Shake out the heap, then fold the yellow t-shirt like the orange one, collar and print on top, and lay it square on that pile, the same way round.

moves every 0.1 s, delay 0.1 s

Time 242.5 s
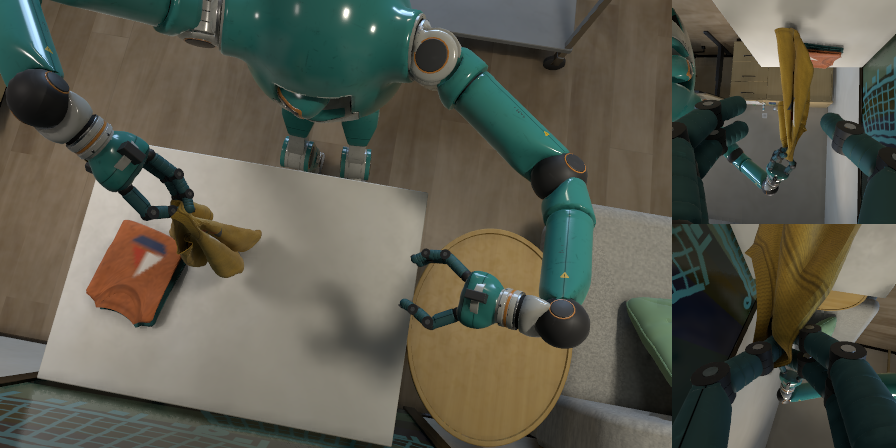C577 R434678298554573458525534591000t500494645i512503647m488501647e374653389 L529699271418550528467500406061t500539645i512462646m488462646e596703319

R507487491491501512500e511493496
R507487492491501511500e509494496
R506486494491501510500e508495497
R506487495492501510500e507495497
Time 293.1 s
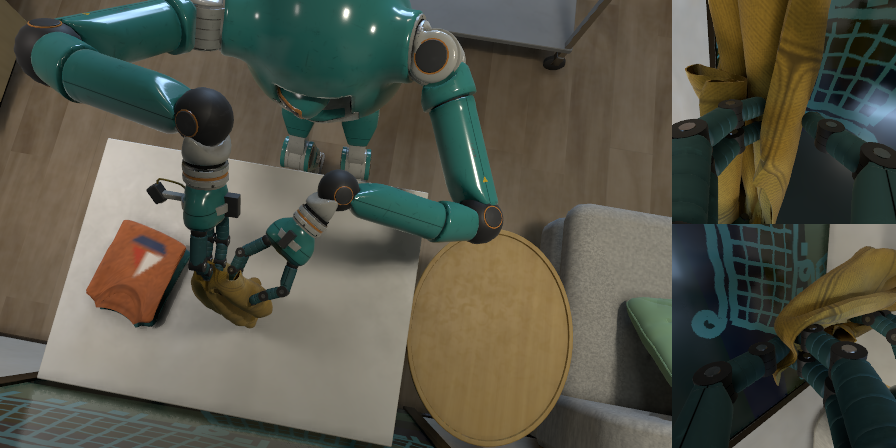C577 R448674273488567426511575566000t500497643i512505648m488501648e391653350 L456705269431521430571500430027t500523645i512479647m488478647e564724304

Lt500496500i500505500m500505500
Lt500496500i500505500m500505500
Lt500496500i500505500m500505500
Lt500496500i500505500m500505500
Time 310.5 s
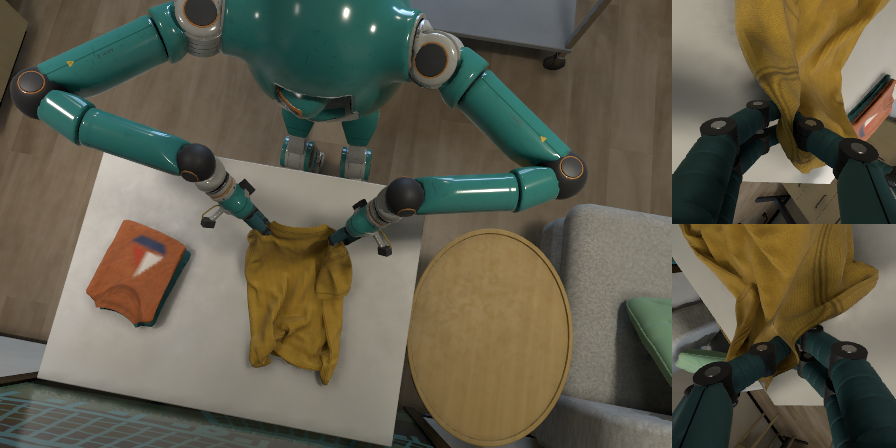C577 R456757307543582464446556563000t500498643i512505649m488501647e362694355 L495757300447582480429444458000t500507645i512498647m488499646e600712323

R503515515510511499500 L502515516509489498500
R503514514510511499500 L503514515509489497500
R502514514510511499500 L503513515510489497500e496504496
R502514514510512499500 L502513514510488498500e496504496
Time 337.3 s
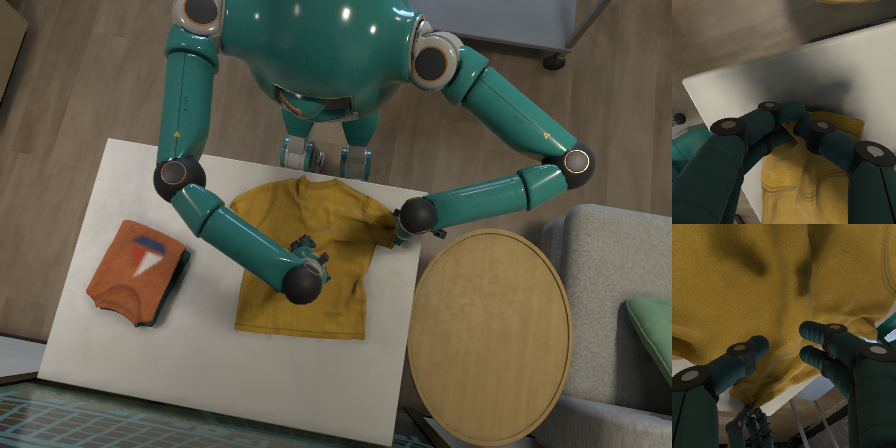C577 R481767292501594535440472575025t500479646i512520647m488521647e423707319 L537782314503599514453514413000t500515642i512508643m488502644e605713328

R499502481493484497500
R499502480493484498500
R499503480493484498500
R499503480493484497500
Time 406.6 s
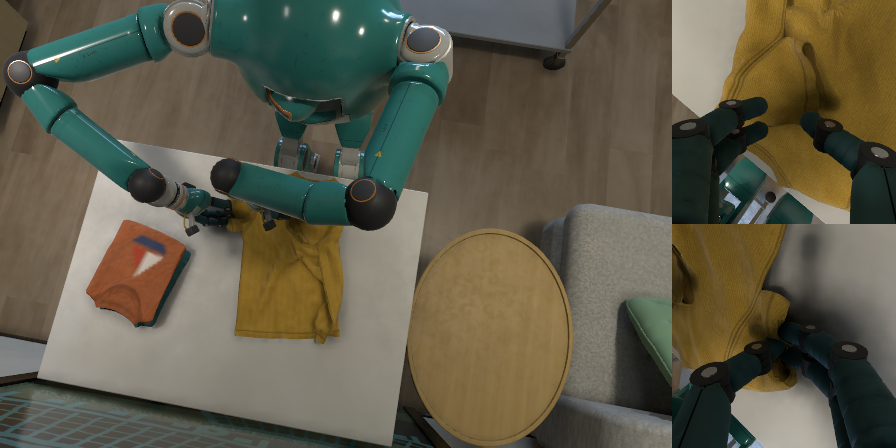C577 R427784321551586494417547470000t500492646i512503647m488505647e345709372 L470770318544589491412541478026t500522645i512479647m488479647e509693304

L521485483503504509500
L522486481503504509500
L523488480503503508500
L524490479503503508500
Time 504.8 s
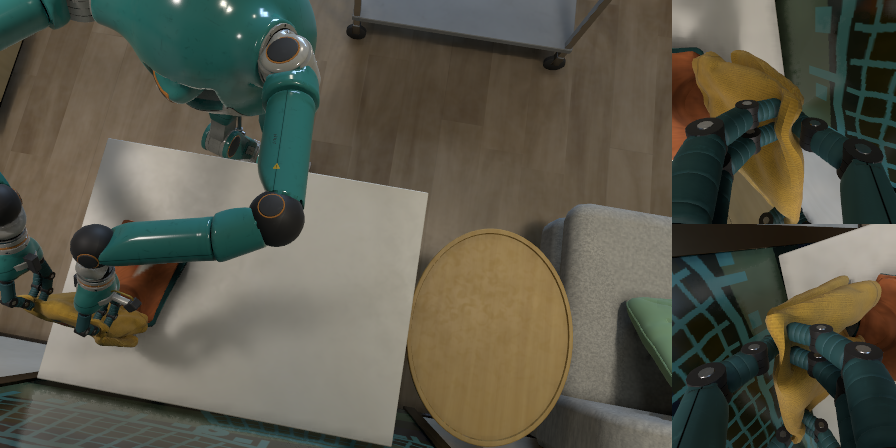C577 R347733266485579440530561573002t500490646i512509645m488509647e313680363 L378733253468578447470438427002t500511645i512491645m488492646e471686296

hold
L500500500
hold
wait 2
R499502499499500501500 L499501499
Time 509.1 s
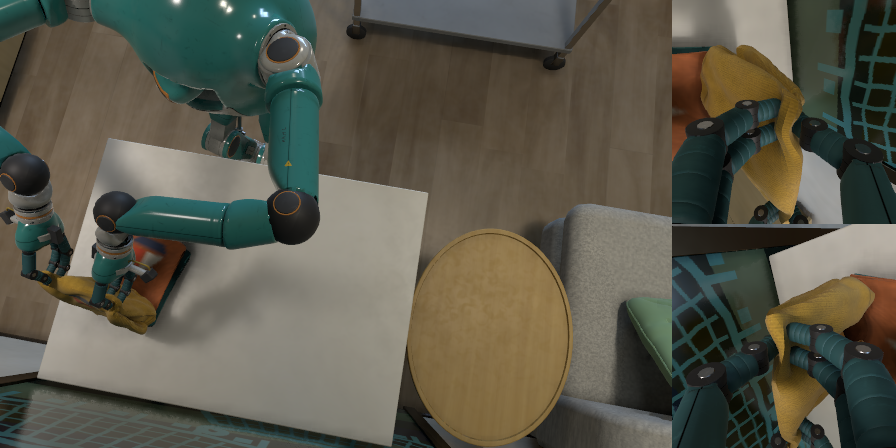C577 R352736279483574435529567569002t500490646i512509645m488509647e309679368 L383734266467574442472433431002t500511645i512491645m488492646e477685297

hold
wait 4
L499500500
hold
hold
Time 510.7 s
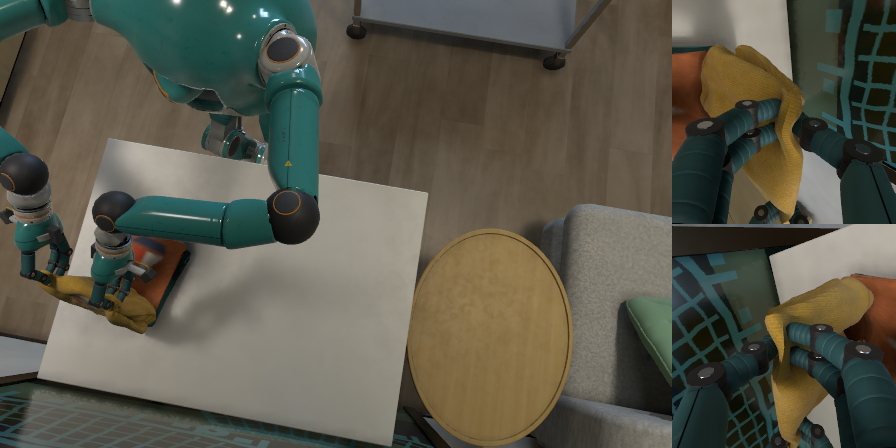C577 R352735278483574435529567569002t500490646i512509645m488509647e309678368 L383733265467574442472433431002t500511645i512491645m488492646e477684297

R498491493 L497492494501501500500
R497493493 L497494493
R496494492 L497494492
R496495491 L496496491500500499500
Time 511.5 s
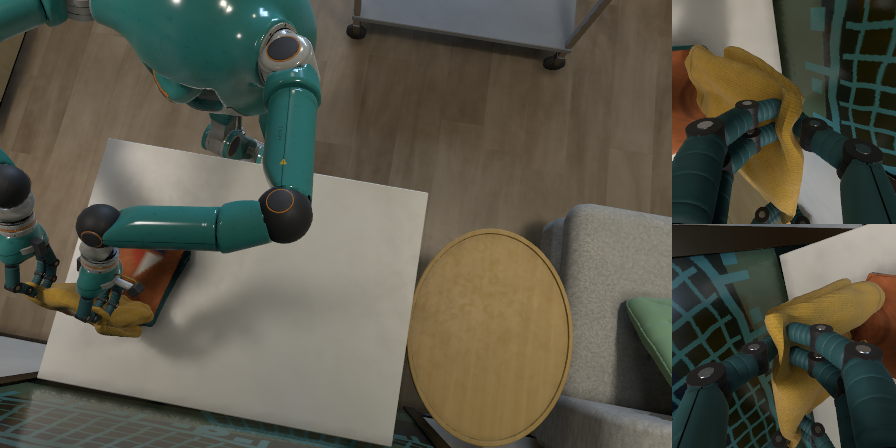C577 R349730271483576437529565570002t500490646i512509645m488509647e312677366 L380728259467575443471435430002t500511645i512491645m488492646e474683297

R495498488 L495499489
R496499488500500500500 L495499489e493497500
R495499489 L495499489e493497501
R495499490500500500500 L496499489500500500500e493500500
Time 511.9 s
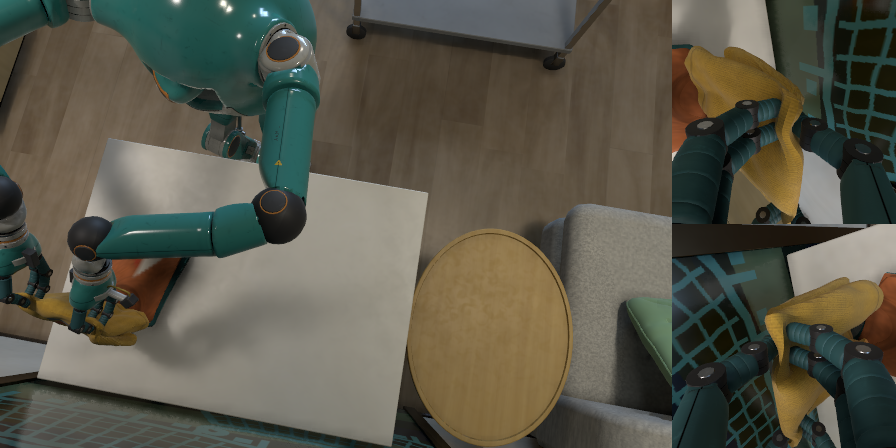C577 R347729266483576437529565571002t500490646i512509645m488509647e313678364 L378728254467576444471435429002t500511645i512491645m488492646e471683297

R496500490 L496501489e493502500
R496502489 L496502489e493504499
R495502489500500500500 L496503490501500499500
R495504490501500500500 L496504490
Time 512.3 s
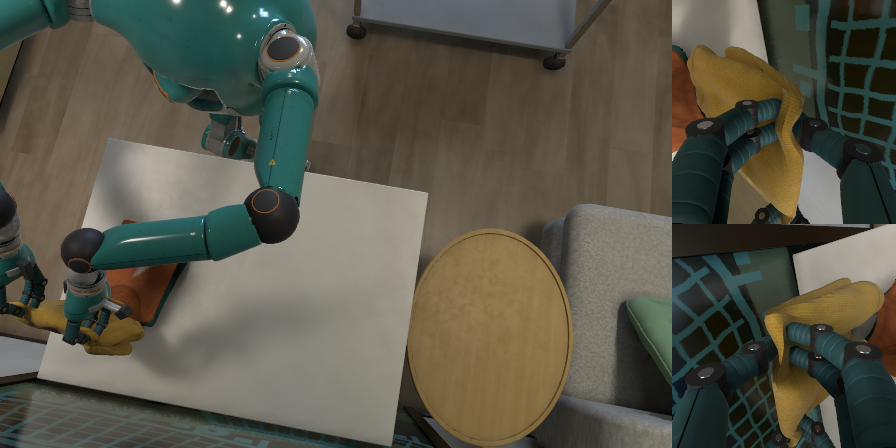C577 R345729262484576437529564571002t500490646i512509645m488509647e315679362 L376727249467576444471436429002t500511645i512491645m488492646e468684297

R496502490 L496502490
R497503491 L496503491
R497503493 L497503493
R498502495500500500500 L498502495
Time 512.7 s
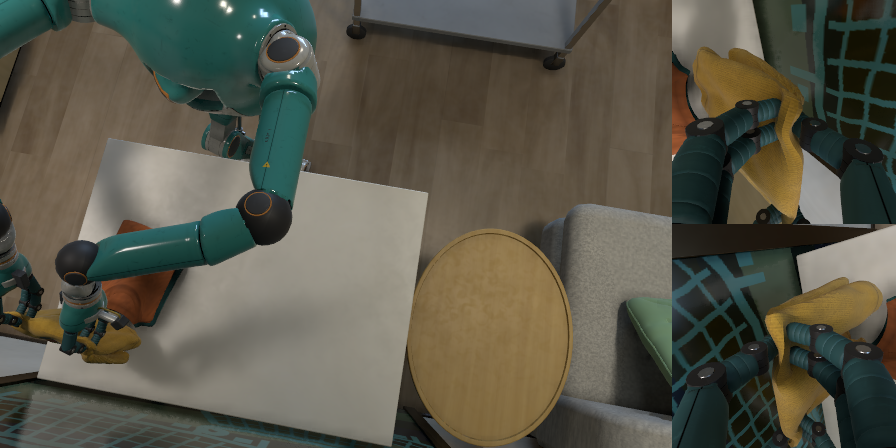C577 R344730258484577438529563572002t500490646i512509645m488509647e317681359 L374729245468577445470437428002t500511645i512491645m488492646e465686296

R498501497 L499501497
R499500498
hold
hold
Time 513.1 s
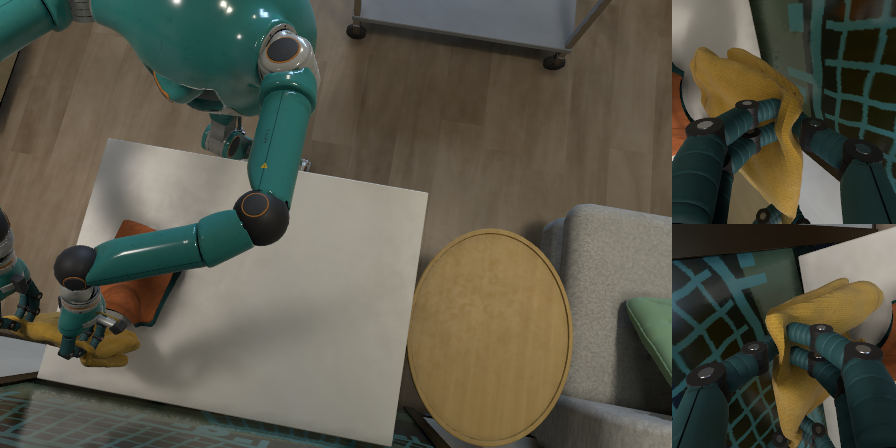C577 R343731256484577438529563572002t500490646i512509645m488509647e318682358 L374730243468577445470437429002t500511645i512491645m488492646e464686296

hold
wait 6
R500502500e501497500 L500502500
R500504501 L500504500
R501506502500500499500 L500507501
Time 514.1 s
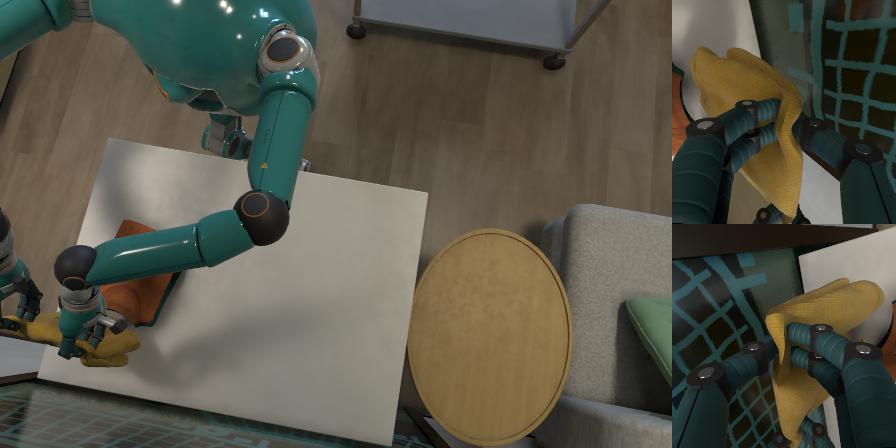C577 R343732256484577438529563572002t500490646i512509645m488509647e318682358 L374730243468577445470437429002t500511645i512491645m488492646e464686296

R501510502 L501510503501500500500
R501510503 L501509504
R502511505 L502509505
R502509506 L503509506
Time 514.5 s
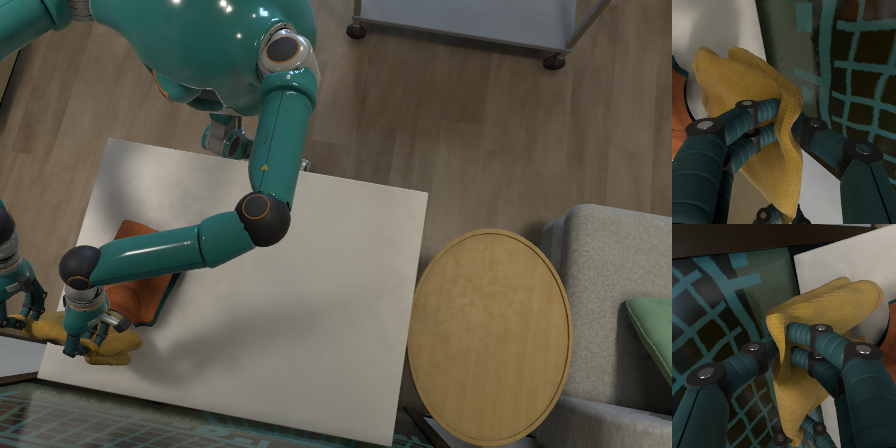C577 R343735257484577439530563572002t500490646i512509645m488509647e317683359 L374733244468577446470437428002t500511645i512491645m488492646e465688296

R503507507 L503507507
R504505509 L504504509499500500500
R505504511 L505502511
R505502512500500501500 L505502512
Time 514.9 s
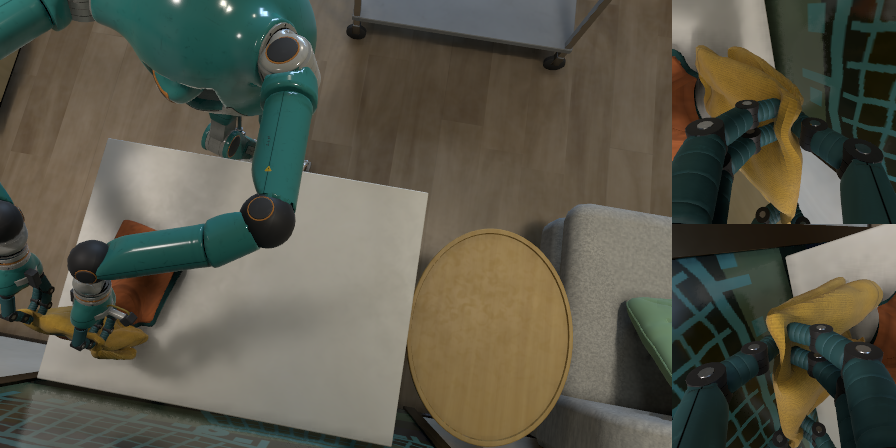C577 R345738260484577438530563572002t500490646i512509645m488509647e315683360 L375736247468577445470437428002t500511645i512491645m488492646e467688296

R505502513499500501500 L505502513
R506503513 L505502513499500500500
R506503513 L505502513
R506503513 L505502513
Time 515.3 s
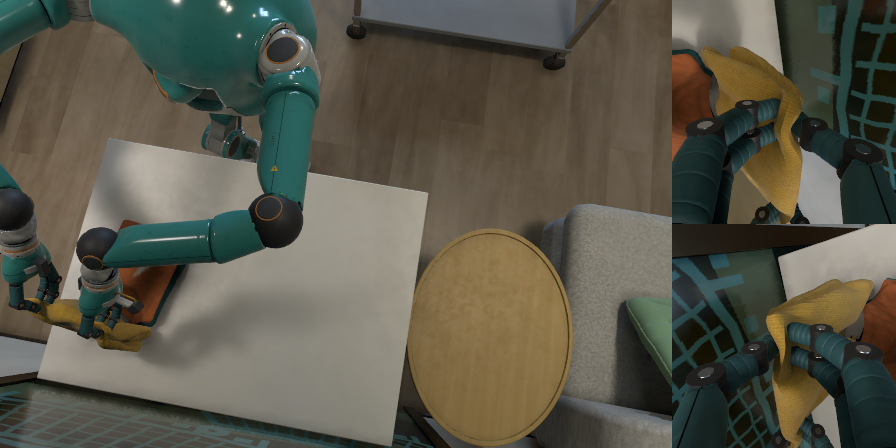C577 R347739266484576438529564571002t500490646i512509645m488509647e313682363 L378737253468576444471436429002t500511645i512491645m488492646e471688296

R506503513499500500500 L505502512499500501500
R505503512499500501500 L505503512
R504503512499500501500e498496504 L505504512499500501500
R505503512499500500500 L505503511
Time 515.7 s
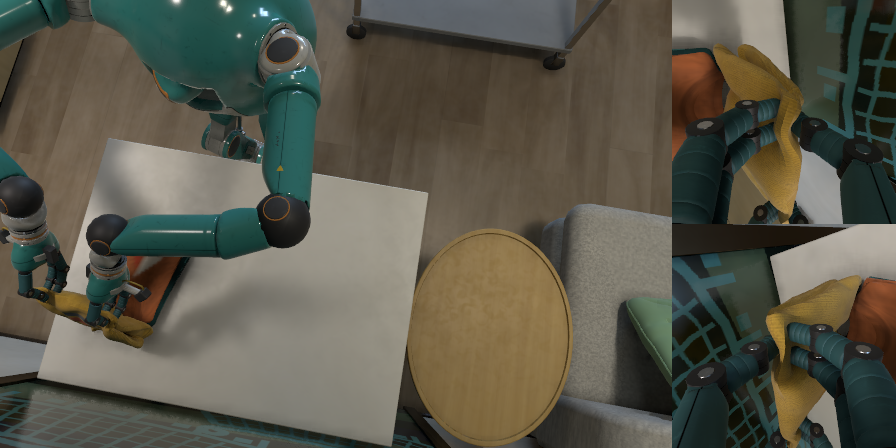C577 R349740271483576437529565570002t500490646i512509645m488509647e311682364 L380739258467576443471435430002t500511645i512491645m488492646e473688296

R506503512498500500500 L505503512498500500500
R505504512 L505503512
R504504511499500501500 L505504511499500500500e505496501
R504504510499500501500 L504503509499500501500
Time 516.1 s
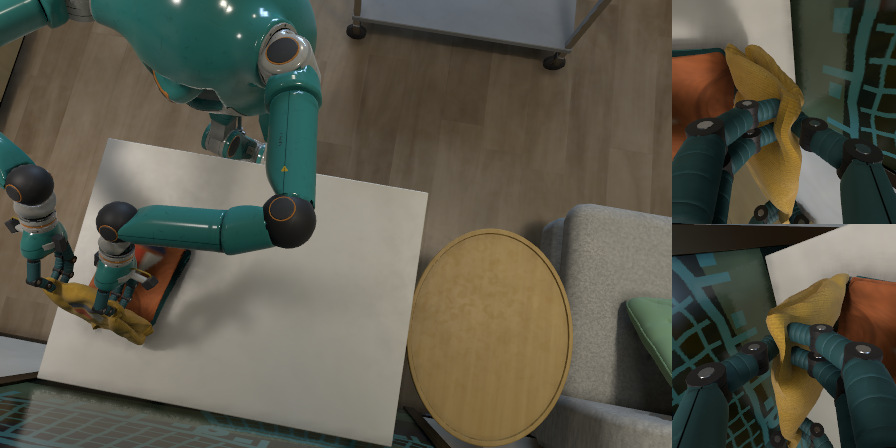C577 R351742276483574435529567569002t500490646i512509645m488509647e310681366 L382740263467574442472433431002t500511645i512491645m488492646e476688296

R504503508 L503502508
R503502506 L502502506499500500500
R502501503 L501501503
L500501502
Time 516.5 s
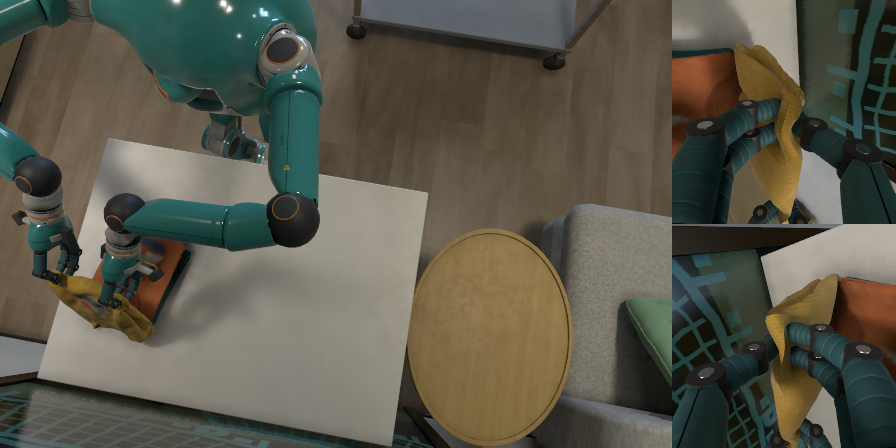C577 R353743280482573434528568568002t500490646i512509645m488509647e309681367 L383741266466573441472432432002t500511645i512491645m488492646e477688296

R500500501
hold
R500500500499500500500
hold
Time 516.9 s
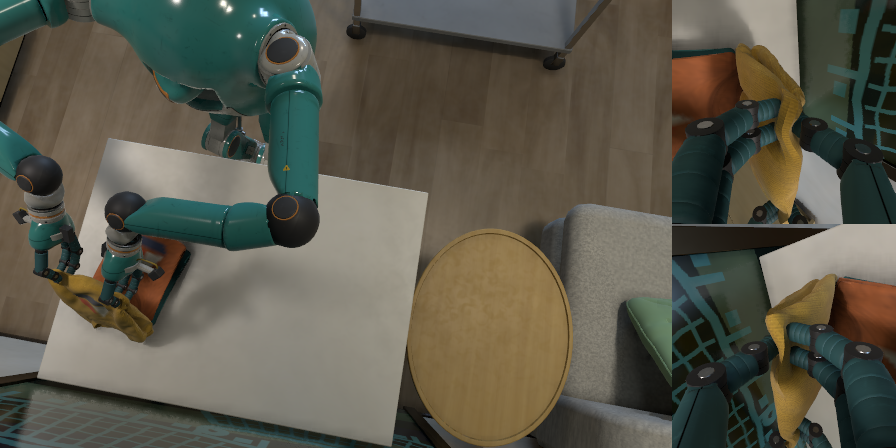C577 R353743280482573434528568568002t500490646i512509645m488509647e309682367 L383741267466573440472432432002t500511645i512491645m488492646e477688296

hold
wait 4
R500500501 L501500501
R501501503 L502501503
R502503506499500501500 L503503505499500501500
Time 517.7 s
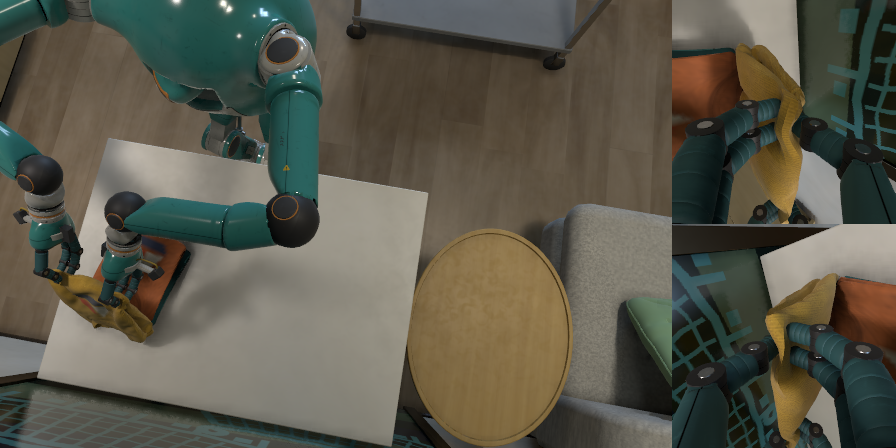C577 R353743280482573434528568568002t500490646i512509645m488509647e309682367 L383741267466573440472432432002t500511645i512491645m488492646e477688296

R503504508 L503504507
R504505509 L504505509499501500500
R505506510499500500500e499500501 L504506511498501500500
R505507511498500501500 L504507512498500501500
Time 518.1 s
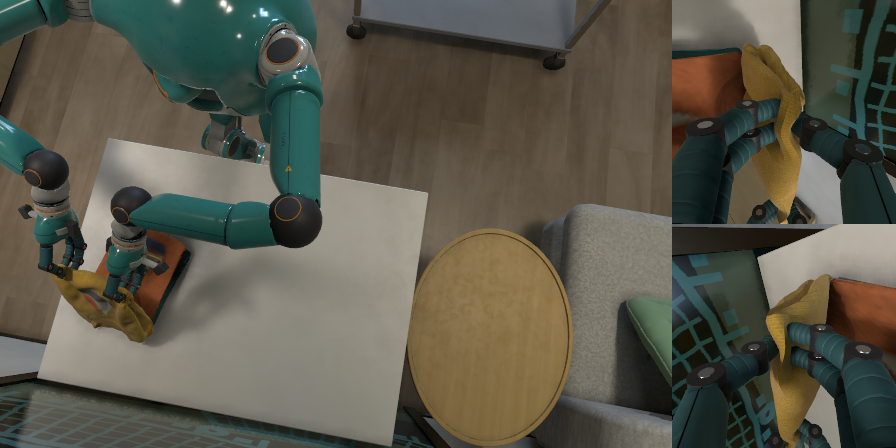C577 R354745283482572433527569567002t500490646i512509645m488509647e308682367 L385743270465572440472431433002t500511645i512491645m488492646e478688296

R505508512498500501500 L505507512
R505508512 L505507511499500501500
R504508511498500500500 L504507511498500501500
R504509511 L504508511
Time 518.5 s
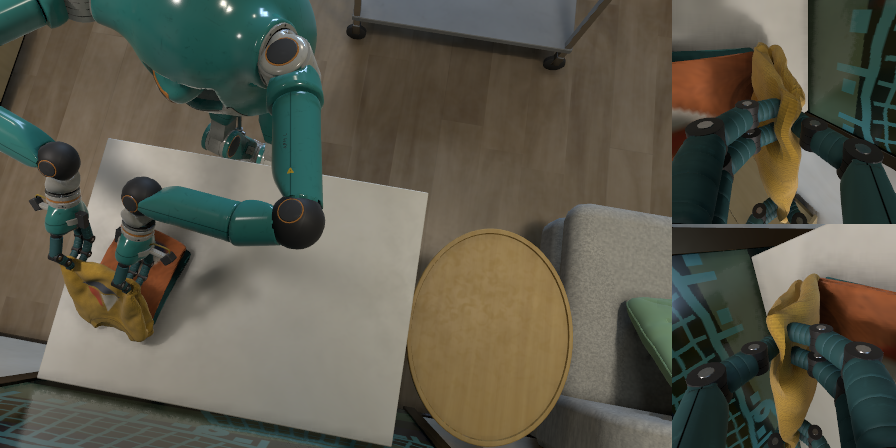C577 R356748288481570431527571565002t500490646i512509645m488509647e307683367 L387746275465570438473429435002t500511645i512491645m488492646e479690295

R505509511499500501500 L504509510499500500500
R505509510e502502497 L504509510499500500500
R504510510499501501500e502502497 L505509510499500500500e500503499
R504510510 L504510510499500500500e499503499
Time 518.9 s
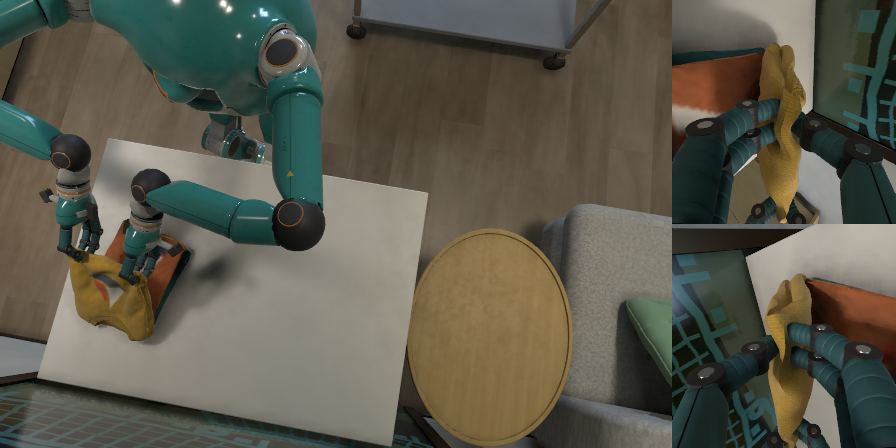C577 R358751293481569430526572564002t500490646i512509645m488509647e307685367 L388749279464569437474428436002t500511645i512491645m488492646e479693295

R504509510499500500500 L503509510499500501500e499504499
R504511510 L504511510499500501500e498506499
R504512510499500501500 L504511510499500500500
R505511510 L504510509499500500500
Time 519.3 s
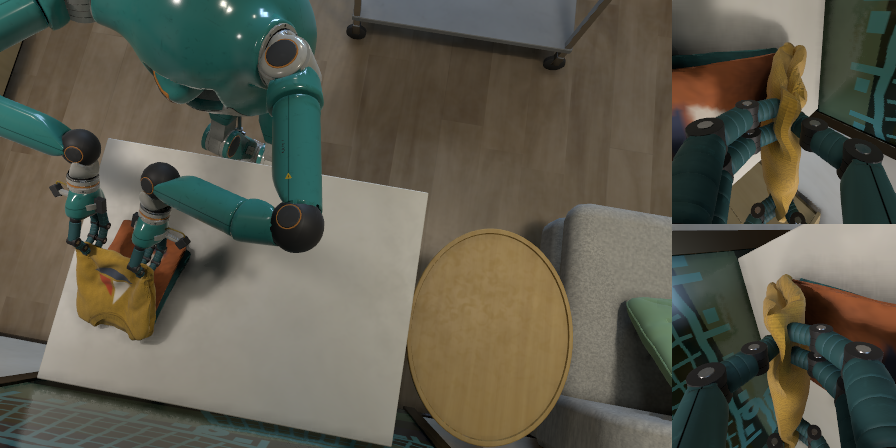C577 R360756297480568429526573563002t500490646i512509645m488509647e307687366 L390754283464568436474427437002t500511645i512491645m488492646e478694294

R505510510 L504510509499500500500
R504510509499500500500 L504510509
R503511509 L503511509
R503511509 L503511508
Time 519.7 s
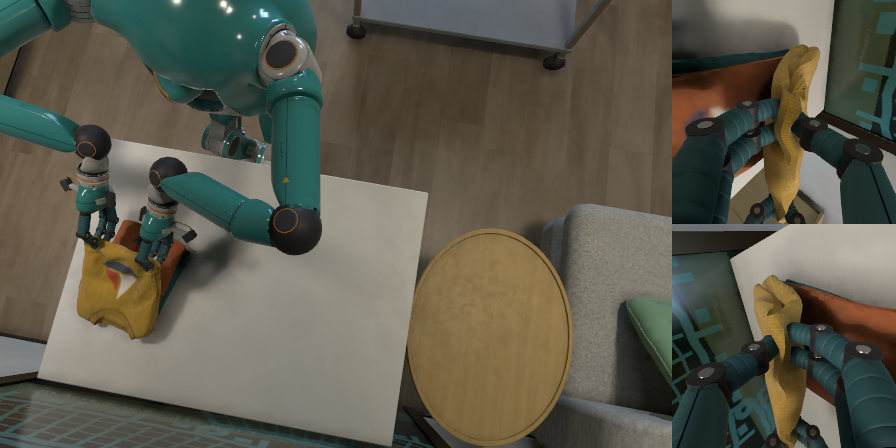C577 R362760301480567428525574562002t500490646i512509645m488509647e308691364 L392758287464567435474426438002t500511645i512491645m488492646e477697294

R504511508 L503511508
R504512508e504505495 L504511509
R503511508e504505496 L504510508
R503509507 L503509506
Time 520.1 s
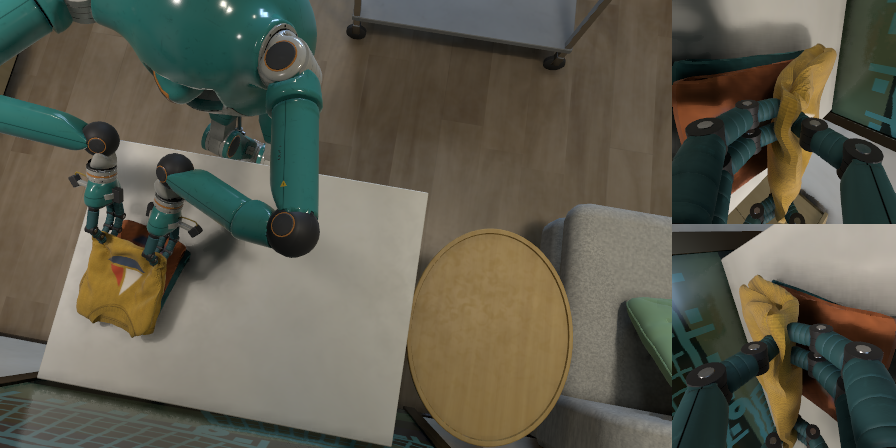C577 R363765305480567428525574562002t500490646i512509645m488509647e309694363 L393763291464567435474426438002t500511645i512491645m488492646e476701294

R502509505 L502508505
R501506504 L501506504
R501503503 L501504503
hold
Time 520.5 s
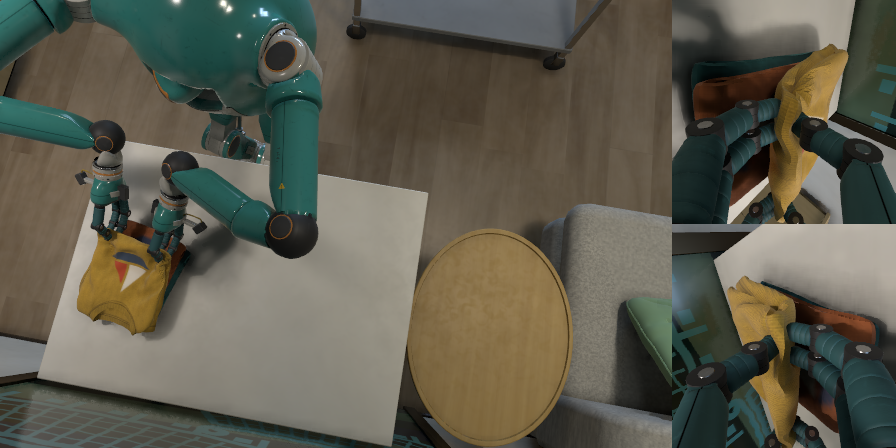C577 R364768307480567428525574562002t500490646i512509645m488509647e309697362 L394766293464567435474426438002t500511645i512491645m488492646e475704293

R500501500
hold
hold
R500501501 L500501501
R501502502 L501502502
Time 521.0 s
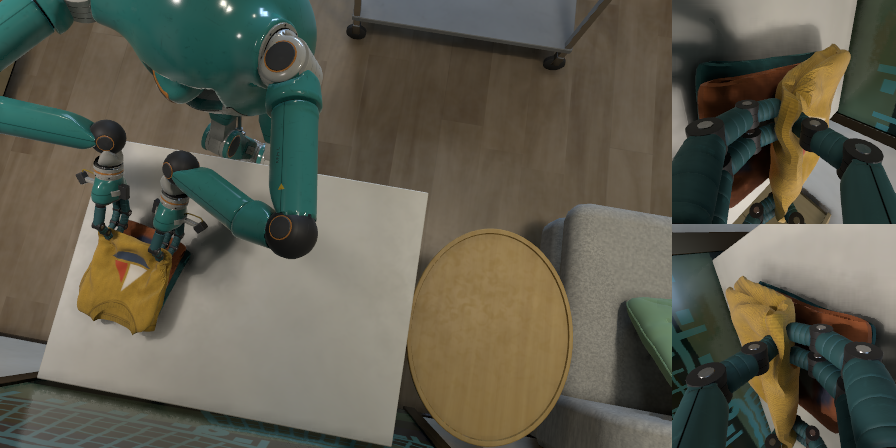C577 R364769308480567428525574562002t500490646i512509645m488509647e309697362 L394767293464567435474426438002t500511645i512491645m488492646e475704293

R502504504501500500500 L502503504
R502505505 L502504505
R502505506 L502505505
R503506506 L502506506501500500500
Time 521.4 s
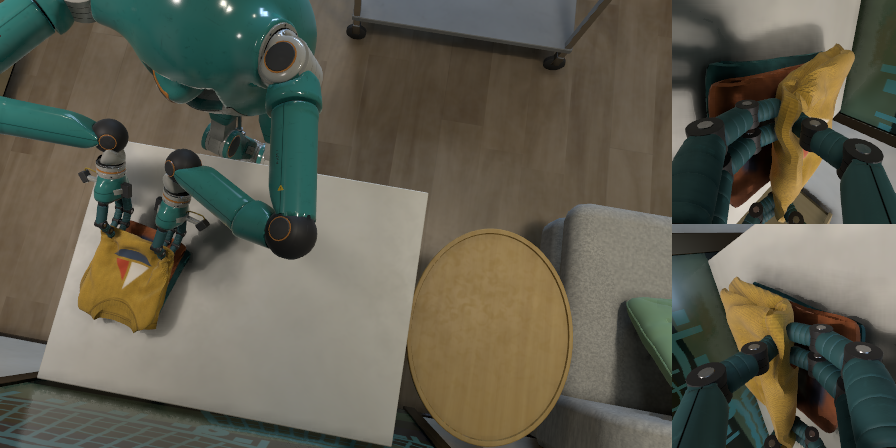C577 R365770309480567429526574562002t500490646i512509645m488509647e309698361 L395768295464567435474426438002t500511645i512491645m488492646e475705293

R503506506501500500500 L502506507e498501499
R503506506 L503506507
R502506506501500499500 L503506506501500499500
R503506506501500499500 L503506506502500499500
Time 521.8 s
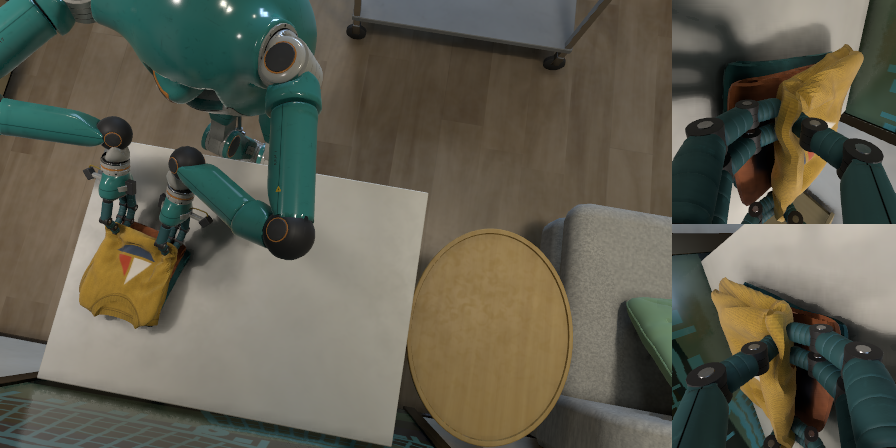C577 R366773312480568429526573563002t500490646i512509645m488509647e310701360 L396771298464568436474427437002t500511645i512491645m488492646e474707293

R503505506502500499500 L502505506
R502505506e502499498 L502505506502500499500
R502504504501500499500e503499498 L502504504
R501503503501500500500e501500499 L501502503
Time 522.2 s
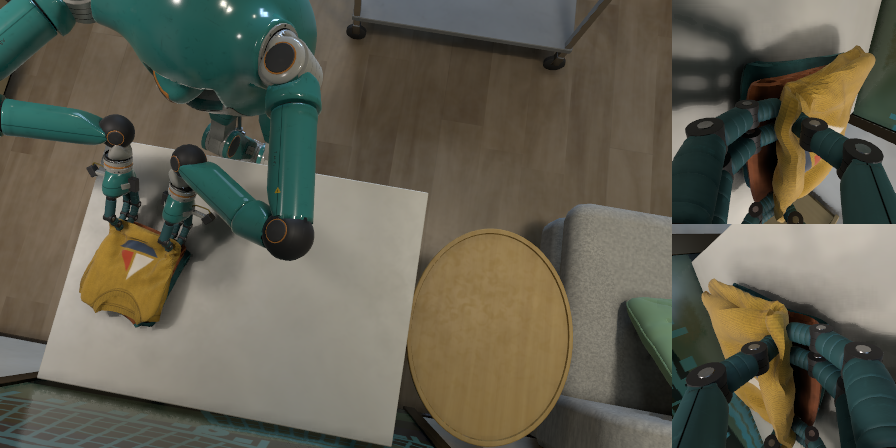C577 R367775315481570431527571565002t500490646i512509645m488509647e310702360 L397773300465570438473429435002t500511645i512491645m488492646e473708293

hold
hold
L500501500
hold
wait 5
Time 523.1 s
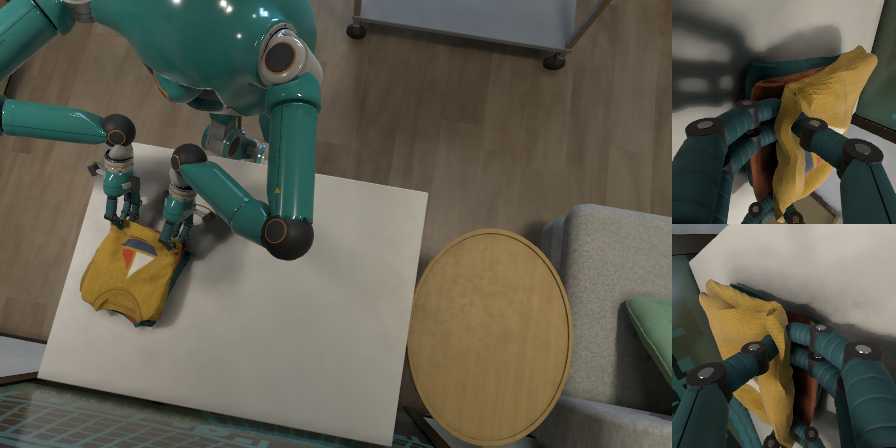C577 R367776315481570431526571565002t500490646i512509645m488509647e311702359 L397774301465570438473429435002t500511645i512491645m488492646e473709293

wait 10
R501501501501500499500 L501501501501500500500
R501501502 L501501502
R501501503 L501501503501501499500
R501502503501500500500 L501502503501501499500
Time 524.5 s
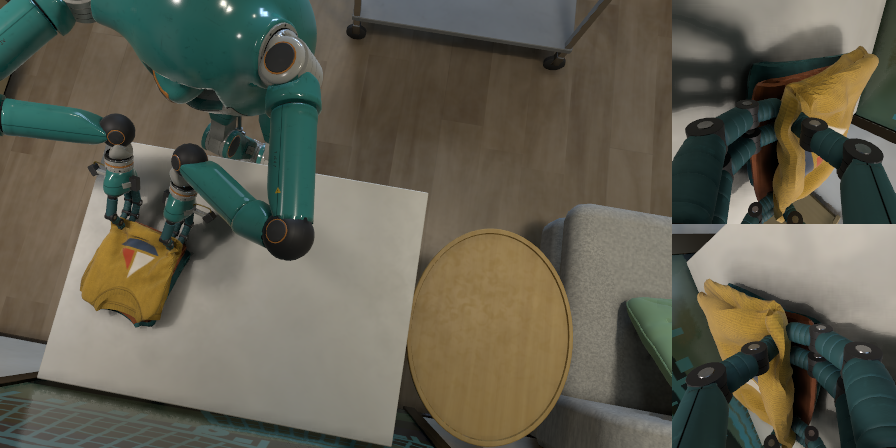C577 R367776316482571432527570566002t500490646i512509645m488509647e311702360 L398774301465571438473430434002t500511645i512491645m488492646e474709293

hold
hold
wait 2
Rt500530481i500480490m500476487 L500501500501500500500t500471482i500520490m500522488
Rt500516491i500492496m500489494 Lt500485490i500509495m500509494
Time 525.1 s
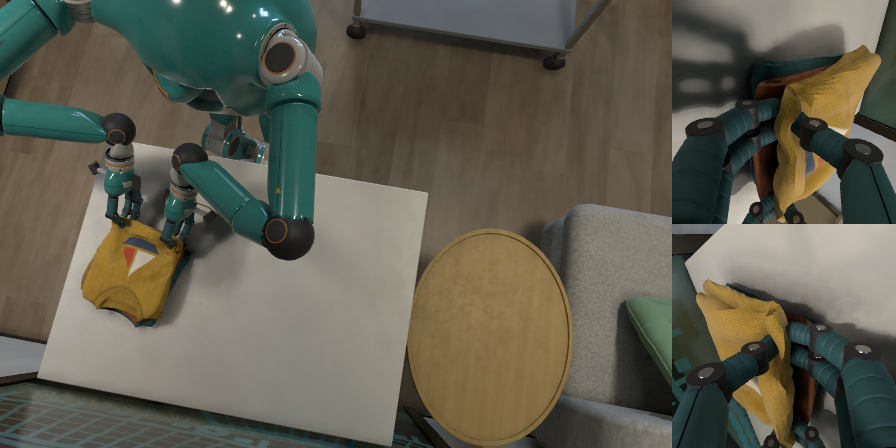C577 R368776316481571432527570566002t500490646i512509645m488509647e311702360 L398774302465571439472430434002t500511645i512491645m488492646e474709293

R501501500501500499500t500494498i500509500m500508499 Lt500506498i500492500m500491499
Rt500484500i500517501m500516500 L501500501t500516500i500483501m500483500
R500500501t500482500i500519502m500518500 Lt500517501i500481502m500482501
Rt500485501i500519503m500518501 Lt500514502i500481503m500484502
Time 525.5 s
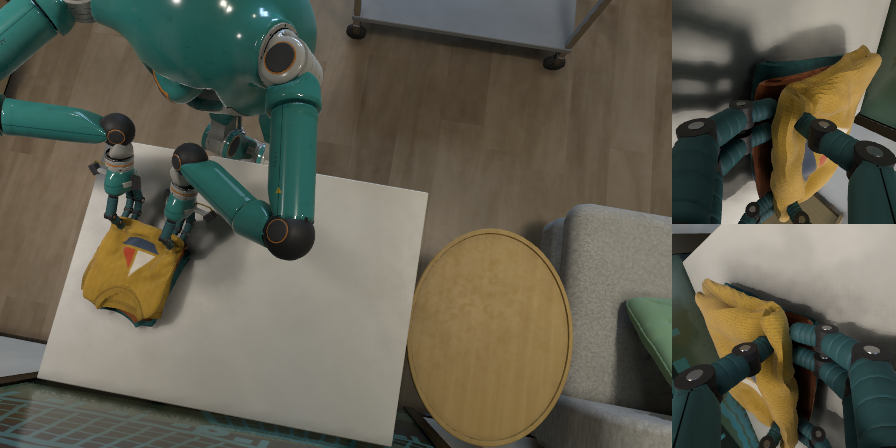C577 R368776316482572433528569567018t500480645i512515644m488515645e311702360 L398774302465572440472431434020t500520644i512484645m488482645e474709293

Rt500495500i500517502m500515501 Lt500505501i500485502m500489501
Ri500512502m500506501 Lt500500501i500498500m500498500
R501500500500500500500t500502500i500500501m500498500 L500499501501500500500t500499500i500503500m500502500
R501499501i500495500m500496500 Lt500499500m500504500
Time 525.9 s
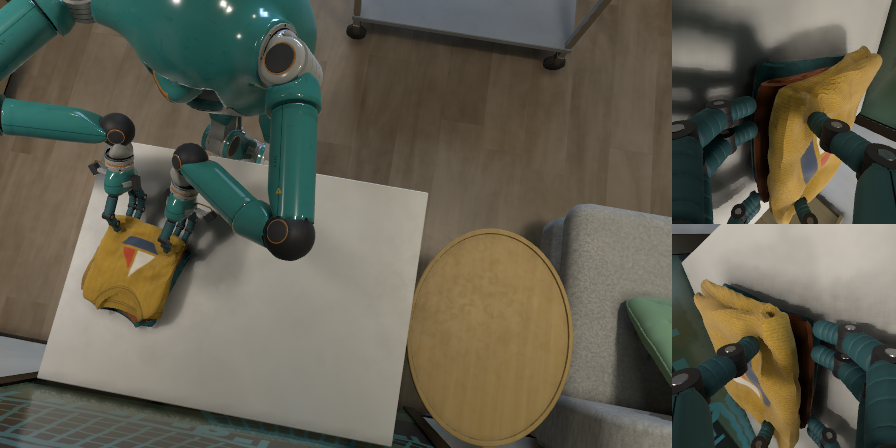C577 R368776316482572433528569567043t500471645i512532647m488531646e310702360 L398774302465572440472431433041t500528646i512470647m488471646e474709293

R501499501501500500500m500496500 L500500501
L500500501
R500500501 L500500501501500499500i500501500
R500500502501500499500i500499500 L501500502
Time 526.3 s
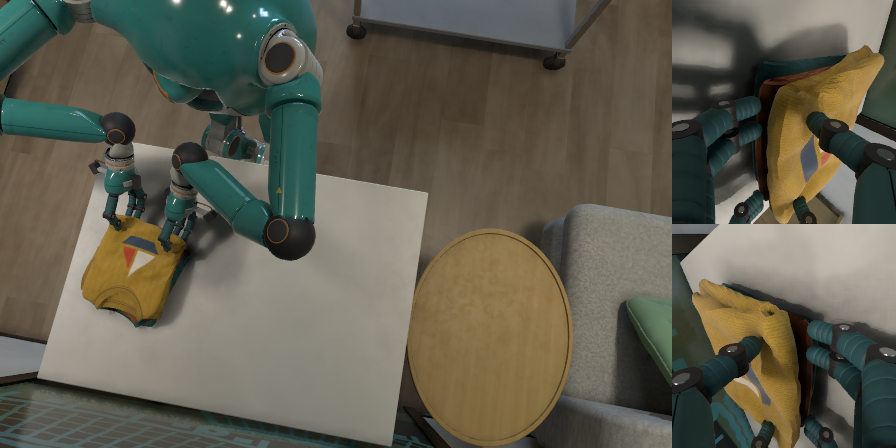C577 R368776317482573434528568568037t500473645i512527647m488526646e311702360 L398774303465573441472432433037t500527646i512473647m488474646e474709293

R501499503502500499500 L501499502501500499500
R502499503502500499500 L501499503502500499500
R502499504502500499500 L502499504503500499500
R502499505503500499500 L502499505503500499500
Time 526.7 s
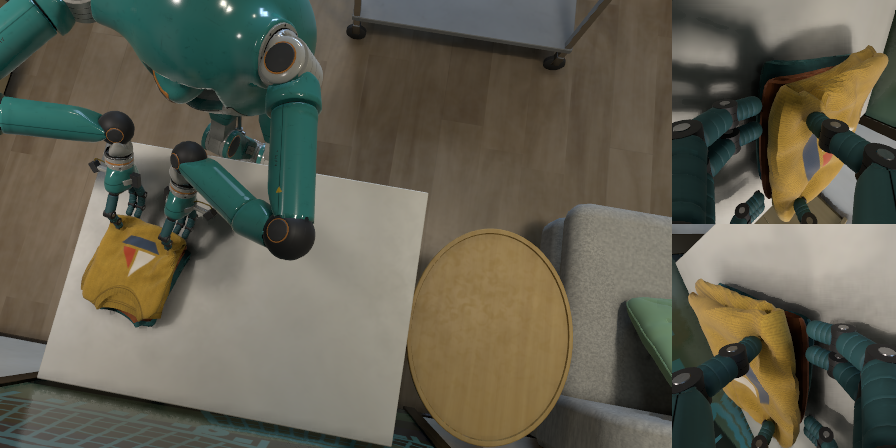C577 R369776318483575436529566569036t500473645i512526647m488526646e310701360 L399774304467575442471434431037t500527646i512474647m488474646e474708293

R502499506503500499500 L502499506502499499500
R503499507502500499500 L503499507502500499500
R503499507502500499500 L503500507503500499500
R503499506502500499500 L503499506503500499500e499495500
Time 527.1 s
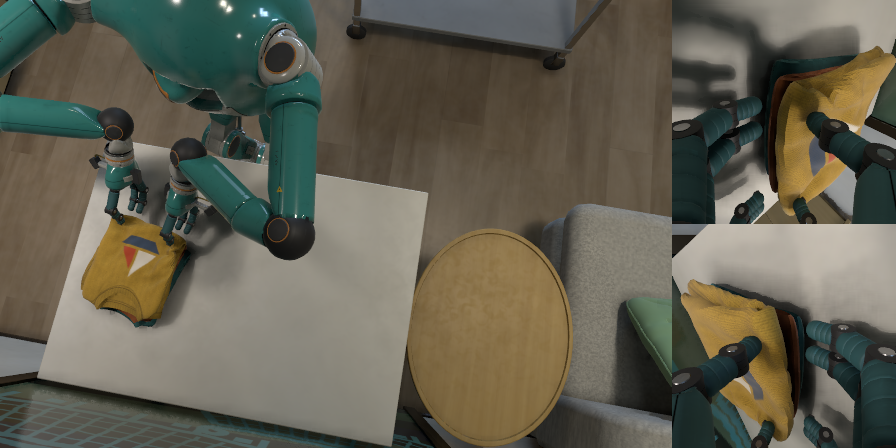C577 R370775321484577438529563572036t500473645i512526647m488526646e310701360 L400773307468577445470437429037t500527646i512474647m488474646e474708293

R502500504 L502499504
R500500502501500500500 L501500502
hold
hold
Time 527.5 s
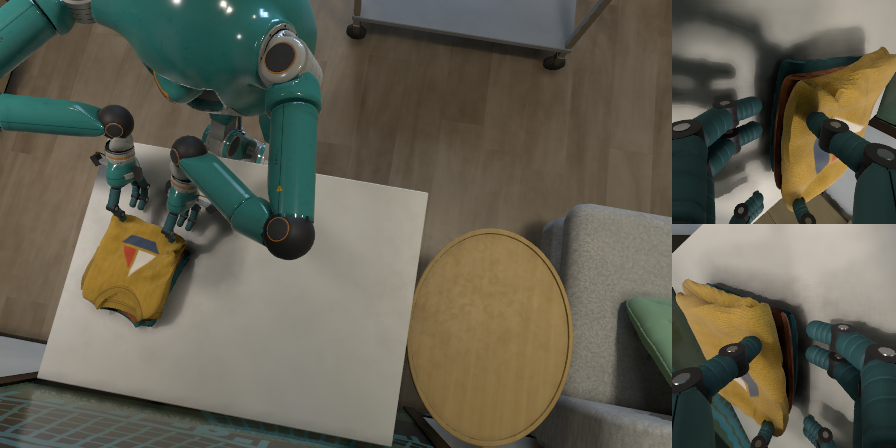C577 R370775323485578440530562573036t500473645i512526647m488526646e310701360 L401773308468578447470438427037t500527646i512474647m488474646e474706293

hold
hold
R500501500
hold
R500501500
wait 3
